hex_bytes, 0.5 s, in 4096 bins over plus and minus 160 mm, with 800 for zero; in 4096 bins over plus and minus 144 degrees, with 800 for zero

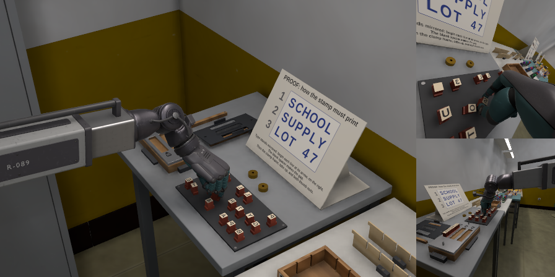R -18 933 1140, 0 100 1, 91 0 -41, 0, tips 15 36 121, 16 63 122, 7 33 80, -8 29 72, -16 30 63. Base. Camera 963, -2 56 83, 100 4 0

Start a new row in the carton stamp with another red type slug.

8038046788057FC81CFF380080080080C7FB7FF8017E97B18047EC7BE7FC8087DC800800800
